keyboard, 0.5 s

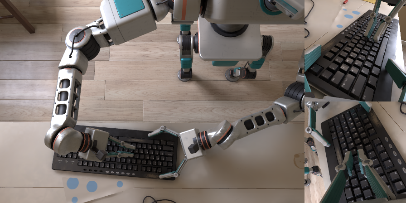R -90 1010 63, 71 70 -9, -25 13 -96, 14. L 4 1023 45, -90 37 -25, -27 0 96, 141. Camera 1047, -1 97 24, 100 1 0

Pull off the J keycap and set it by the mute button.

R> f1 w1 k1 z15 L> x2
